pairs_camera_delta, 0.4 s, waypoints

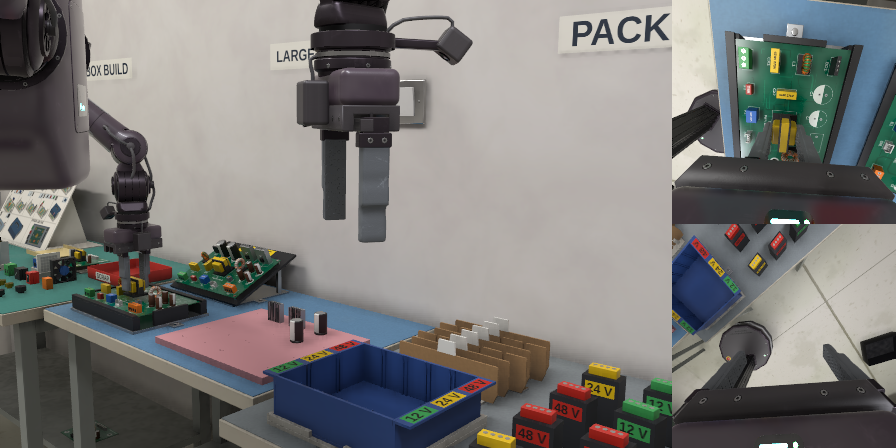R 13 -7 603, 0 99 16, 24 15 -96, 110. L -424 125 1484, 0 99 15, 68 -11 72, 32. Base. Camera 409, 0 -99 -16

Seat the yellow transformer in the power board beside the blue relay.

R: position x=+0 y=+0 z=-1 rotation rx=+0.0 ry=+0.0 rz=-0.1 | L: position x=+0 y=+4 z=+0 grip=-5 | base forward=+0 left=+0 turn_left=+0.0
